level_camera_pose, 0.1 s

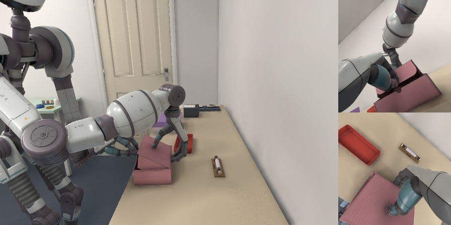R -42 421 838, -61 80 2, 80 61 -3, 74, tips 22 12 153, 30 106 154, 6 106 154. L -174 418 839, 89 46 -2, -46 89 1, 0, tips 19 -52 153, 30 -63 154, 6 -64 154. Base. Camera 1295, -2 29 96, 100 6 0
R490605459439580502580561497074t500500500i500500500m500500500 L456605460589546498454589501000t500500500i500500500m500500500 B500500500

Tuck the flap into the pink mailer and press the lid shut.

R489605460439579502579561497076t499498500i500500501m500499500 L458605460587550498450587501001t503492497i500506498m500502499
